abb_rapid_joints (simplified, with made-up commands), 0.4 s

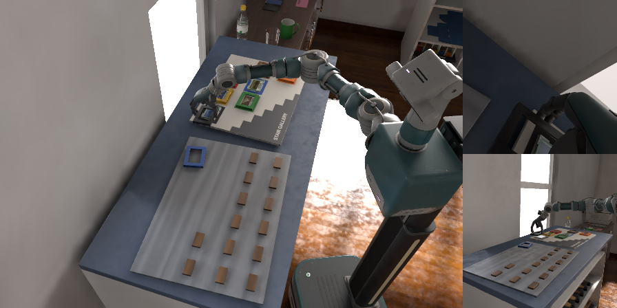R joints 66 75 -71 75 68 -57 30, 559 -548 73, -11 1 -99, 90 -43 -10, 71, tips 15 6 124, 24 91 125, 7 91 125, -10 42 56, -22 42 51. Torso joints 714. Base. Camera 602 616 1144, -8 -65 -75, -99 11 1
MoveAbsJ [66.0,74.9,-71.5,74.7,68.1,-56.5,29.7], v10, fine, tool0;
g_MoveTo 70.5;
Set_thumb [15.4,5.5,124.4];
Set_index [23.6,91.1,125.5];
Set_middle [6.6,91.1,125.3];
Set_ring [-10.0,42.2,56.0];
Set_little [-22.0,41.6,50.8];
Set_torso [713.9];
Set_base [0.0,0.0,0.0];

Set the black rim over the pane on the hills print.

MoveAbsJ [64.3,76.0,-72.5,65.1,75.2,-51.4,18.7], v200, fine, tool0;
g_MoveTo 55.9;
Set_thumb [16.2,28.7,122.9];
Set_index [22.7,79.7,125.6];
Set_middle [6.4,78.7,124.2];
Set_ring [-10.4,41.7,56.6];
Set_little [-21.7,41.6,50.7];
Set_torso [716.6];
Set_base [0.0,-0.2,0.0];
